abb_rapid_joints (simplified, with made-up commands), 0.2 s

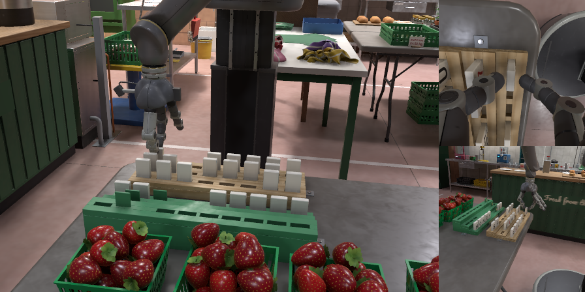R joints -26 78 -47 120 88 56 69, 441 -144 72, 1 0 -100, -100 -3 -1, 20, tips 0 -23 176, 30 125 157, 0 20 178, -30 122 159. Torso joints 923. Base. Camera 1423 217 500, -91 -18 -38, -20 98 2
MoveAbsJ [-26.0,78.4,-47.4,119.7,88.3,55.5,68.7], v10, fine, tool0;
g_MoveTo 19.5;
Set_thumb [0.0,-22.5,175.9];
Set_index [30.3,125.0,156.6];
Set_middle [0.0,20.3,178.5];
Set_ring [-30.3,122.0,159.5];
Set_torso [923.4];
Set_base [0.0,0.0,0.0];

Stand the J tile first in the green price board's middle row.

MoveAbsJ [-25.8,79.2,-46.9,119.2,89.2,55.3,68.4], v40, fine, tool0;
g_MoveTo 19.4;
Set_thumb [0.0,-22.8,175.8];
Set_index [30.3,125.8,156.5];
Set_middle [0.0,20.3,178.4];
Set_ring [-30.3,124.9,156.6];
Set_base [-0.2,0.0,0.0];
